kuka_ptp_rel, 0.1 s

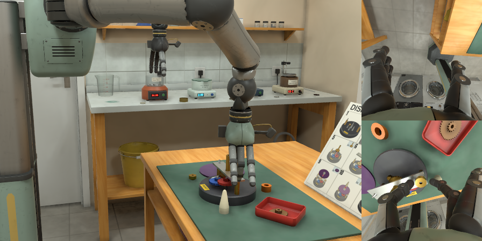R joints 90 49 -115 102 -66 -4 -112, 493 -286 951, -1 0 -100, -28 -96 0, 33, tips 0 -26 145, 23 100 132, 0 24 146, -23 102 130. L joints -20 129 9 116 -59 25 -137, 441 429 1165, 0 0 -100, 0 -100 0, 126, tips 0 76 145, 23 -74 147, 0 -74 147, -23 -74 147. Torso joints 876. Base. Camera 59 -1200 1320, 28 94 -22, 96 -28 1

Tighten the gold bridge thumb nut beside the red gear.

R: PTP_REL {A1 0.78, A2 -0.35, A3 -1.10, A4 0.01, A5 0.53, A6 0.40, A7 -10.80}
R: GRIP(32.7)
L: PTP_REL {A1 0.06, A2 0.04, A3 0.02, A4 0.00, A5 -0.04, A6 0.06, A7 0.01}
